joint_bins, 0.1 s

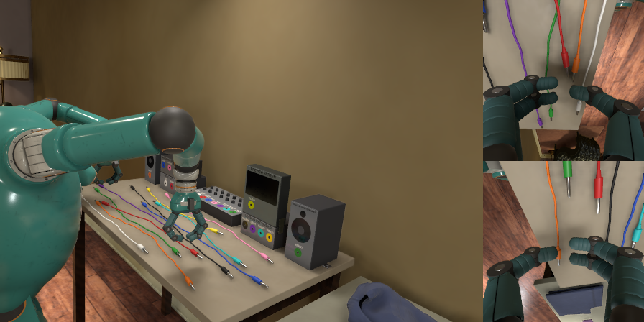R joints 104 85 -108 126 92 -72 68, 349 -319 88, -2 -12 -99, 99 -16 0, 14, tips 0 -16 129, 12 15 131, -12 15 131. L joints 74 80 -69 128 87 -89 66, 343 292 88, -2 15 -99, -100 -2 1, 14, tips 0 16 130, 12 -15 130, -12 -15 130. Torso joints 485. Base. Camera -187 -1140 554, 65 73 -22, 76 -64 9

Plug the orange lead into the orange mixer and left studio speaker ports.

122 137 125 128 123 131 121 28 128 128 128 128 128 128 128 128 128 126 120 126 131 122 129 136 29 128 128 128 128 128 128 128 128 128 128 128 128 128
